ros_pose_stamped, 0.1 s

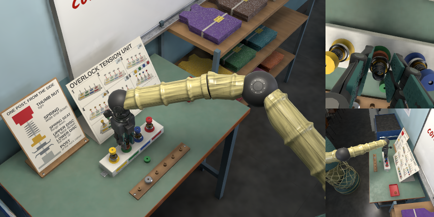R 870 157 94, 0 0 -100, 16 -99 0, 29. Camera 32 509 1291, 56 -36 -75, -55 -84 -1
pose: {position: {x: 0.8703, y: 0.1573, z: 0.0938}, orientation: {x: -0.997, y: -0.082, z: 0.000, w: 0.002}}
gripper: {position: 0.0290}

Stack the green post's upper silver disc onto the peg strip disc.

pose: {position: {x: 0.8696, y: 0.1574, z: 0.1005}, orientation: {x: -0.997, y: -0.082, z: 0.000, w: 0.002}}
gripper: {position: 0.0261}
